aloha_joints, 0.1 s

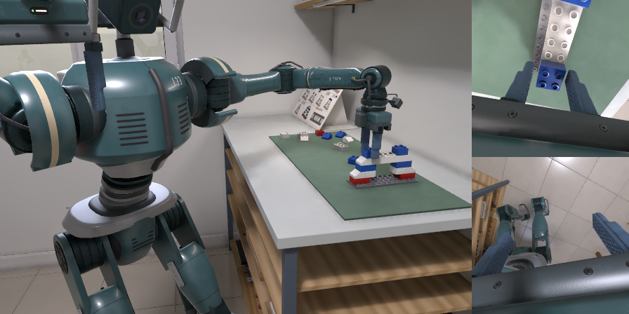R joints -7 129 42 111 -42 100 -137, 315 -273 1194, 0 0 -100, 0 -100 0, 110. L joints 90 93 -86 96 -90 94 57, 351 546 944, 0 0 -100, 82 -58 0, 45. Torso joints 358. Base. Camera 778 -429 1266, -67 68 -31, 72 69 -4
[1.564, 1.629, -1.503, 1.672, -1.563, 1.635, 0.996, 0.41, -0.119, 2.255, 0.725, 1.931, -0.727, 1.743, -2.399, 1.00, 0.358, 0.000, 0.000, 0.000]

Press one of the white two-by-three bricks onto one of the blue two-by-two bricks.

[1.566, 1.629, -1.499, 1.672, -1.563, 1.641, 0.997, 0.41, -0.119, 2.255, 0.724, 1.932, -0.727, 1.743, -2.399, 1.00, 0.358, 0.000, 0.000, 0.000]
